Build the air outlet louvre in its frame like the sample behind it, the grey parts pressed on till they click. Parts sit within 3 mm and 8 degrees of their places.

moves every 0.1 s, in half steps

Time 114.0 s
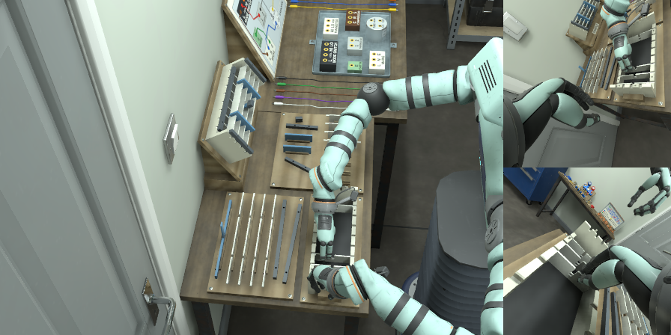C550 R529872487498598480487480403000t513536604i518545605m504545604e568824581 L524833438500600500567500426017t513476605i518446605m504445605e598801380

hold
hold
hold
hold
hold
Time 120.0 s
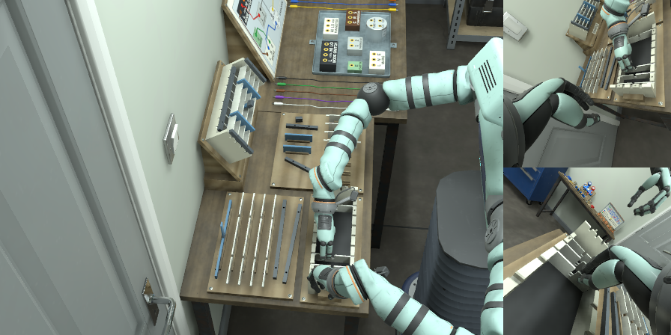C550 R529872487498598480487480403000t513536604i518545605m504545604e568824581 L524833438500600500567500426017t513476605i518446605m504445605e598801380

hold
hold
hold
hold
hold
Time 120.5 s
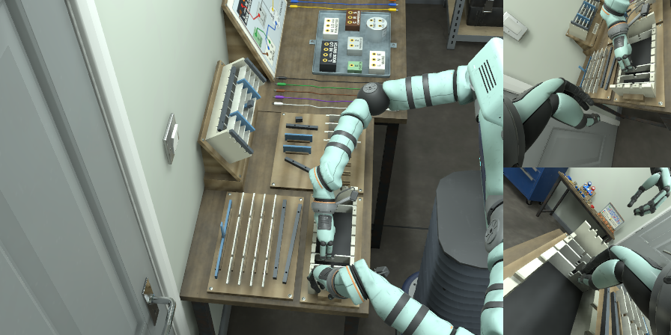C550 R529872487498598480487480403000t513536604i518545605m504545604e568824581 L524833438500600500567500426017t513476605i518446605m504445605e598801380

hold
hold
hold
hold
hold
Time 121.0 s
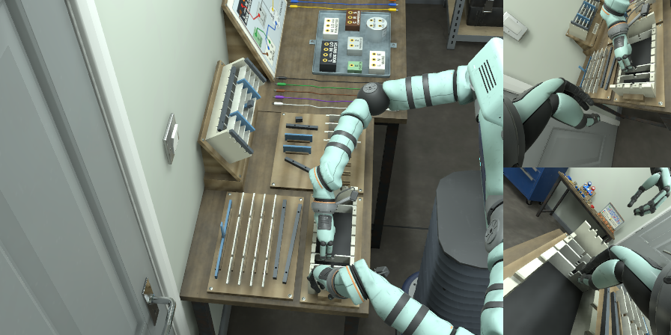C550 R529872487498598480487480403000t513536604i518545605m504545604e568824581 L524833438500600500567500426017t513476605i518446605m504445605e598801380

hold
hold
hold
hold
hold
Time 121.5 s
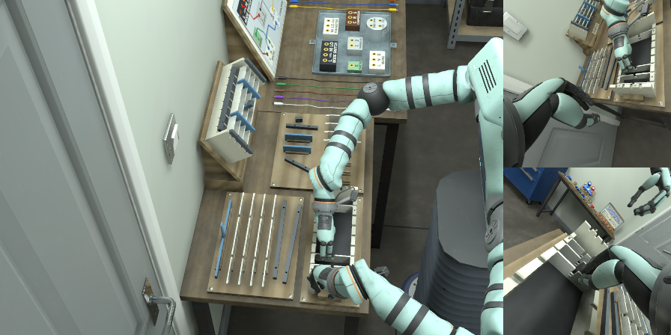C550 R529872487498598480487480403000t513536604i518545605m504545604e568824581 L524833438500600500567500426017t513476605i518446605m504445605e598801380

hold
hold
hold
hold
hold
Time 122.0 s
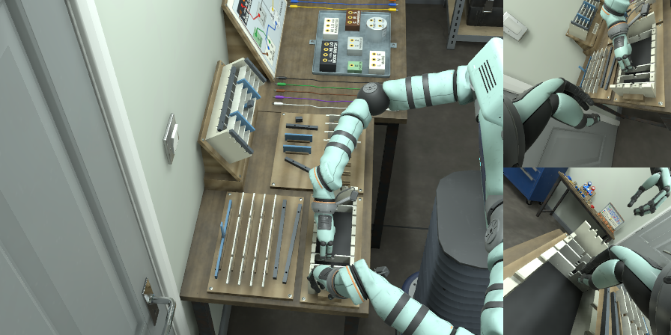C550 R529872487498598480487480403000t513536604i518545605m504545604e568824581 L524833438500600500567500426017t513476605i518446605m504445605e598801380

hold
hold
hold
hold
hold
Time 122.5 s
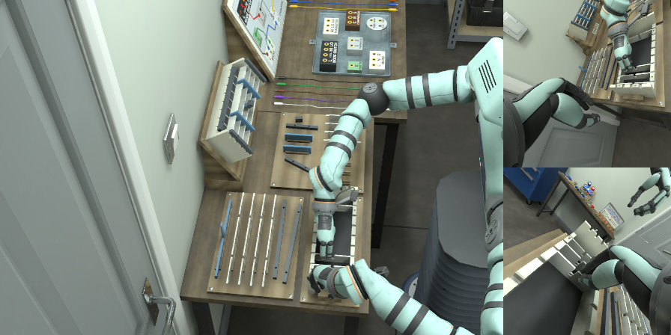C550 R529872487498598480487480403000t513536604i518545605m504545604e568824581 L524833438500600500567500426017t513476605i518446605m504445605e598801380

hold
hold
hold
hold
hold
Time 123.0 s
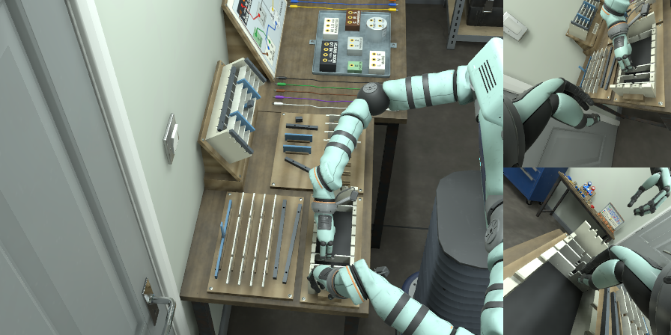C550 R529872487498598480487480403000t513536604i518545605m504545604e568824581 L524833438500600500567500426017t513476605i518446605m504445605e598801380

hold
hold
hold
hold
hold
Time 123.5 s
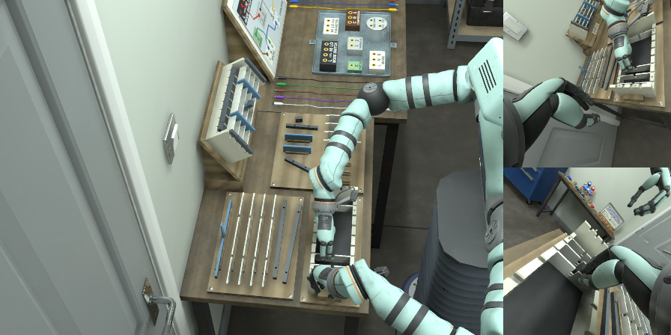C550 R529872487498598480487480403000t513536604i518545605m504545604e568824581 L524833438500600500567500426017t513476605i518446605m504445605e598801380

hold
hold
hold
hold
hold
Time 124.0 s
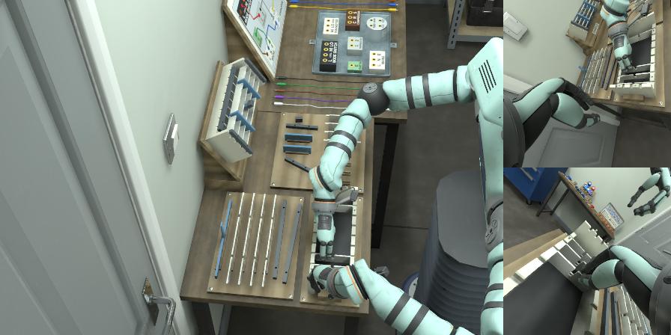C550 R529872487498598480487480403000t513536604i518545605m504545604e568824581 L524833438500600500567500426017t513476605i518446605m504445605e598801380

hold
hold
Rt504522490i498482491m500491495
Rt500502499i500498499m500499499
Rt500499500i500501500m500501500
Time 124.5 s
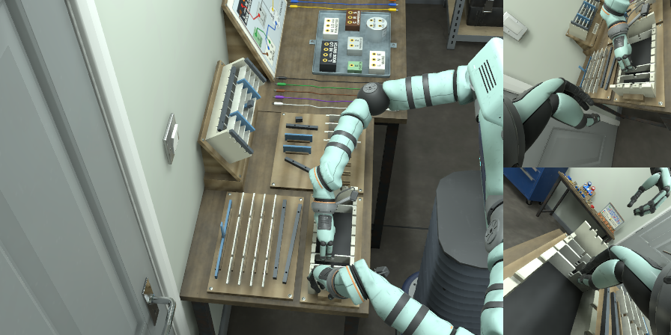C550 R529872487498598480487480403000t513535604i518545605m504545605e568824581 L524833438500600500567500426017t513476605i518446605m504445605e598801380

Rt500499500i500502500m500502500
Rt500499500i500502500m500502500
Rt500498500i500502500m500502500
Rt500492500i500506500m500506500
hold
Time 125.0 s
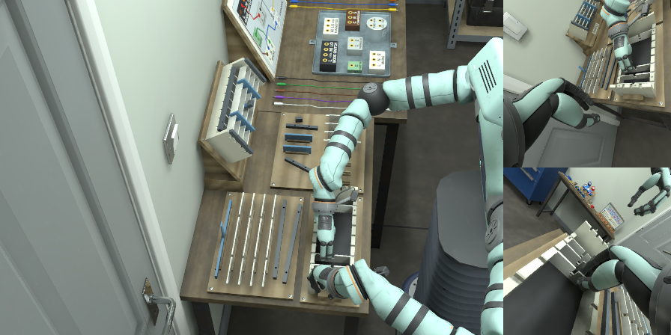C550 R529872487498598480487480403005t513531605i518549605m504549605e568824581 L524833438500600500567500426017t513476605i518446605m504445605e598801380

Ri500504500m499503501
Rt500498500
R501492503
R501484503
R504472502
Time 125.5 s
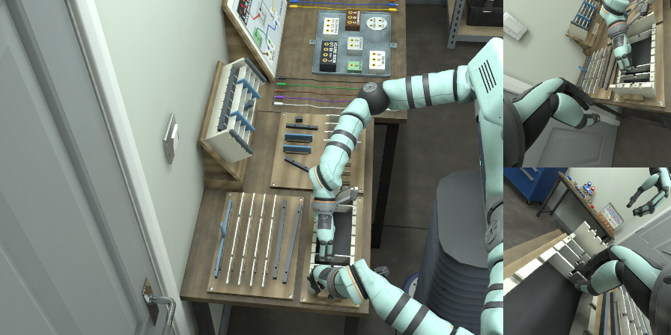C550 R529871487498598480487480403014t513526605i518553605m503552606e568823581 L524833438500600500567500426017t513476605i518446605m504445605e598801380

R504458500
R504440509
R506422528e495450527
R510426550
R514454577
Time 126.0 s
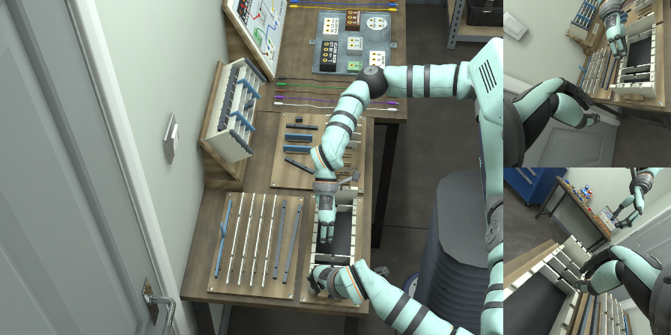C550 R529855492497598480487480403014t513526605i518553605m503552606e567812588 L524833437500600501567500426017t513476605i518446605m504445605e598801380

R517480599
R517492606
R517498606
R517498606
R517498606e550496573
